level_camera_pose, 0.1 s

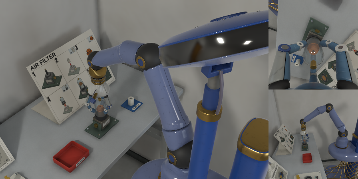R -148 1025 1142, 0 100 -1, -76 1 65, 44, tips 0 -29 146, 26 15 146, -27 16 146. Base. Camera 1138, 0 63 78, 100 0 0
R463756536500600499424501565044t500500500i500500500m500500500 B500500500

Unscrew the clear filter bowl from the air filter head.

R463756536500600498402500520030t500514495i483489493m519489492
